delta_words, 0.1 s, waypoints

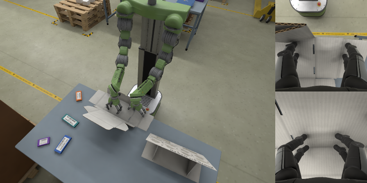R -179 1137 639, -9 98 -19, 89 -1 -46, 75, tips 19 -45 147, 18 46 147, -18 45 146, -18 -45 146. L 22 1136 628, 6 99 10, 88 -1 -48, 126, tips 18 74 147, 18 -74 147, -18 -75 146, -18 74 147. Base. Camera 1959, 2 80 59, 100 -2 0

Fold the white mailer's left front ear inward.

R right 1 down 17 away 5 tipleft 1t500503500i500502501m500500500r500500500 L left 2 down 2 away 3 tipaway 0t500500500i500499500m500501500r500500501 B500500500
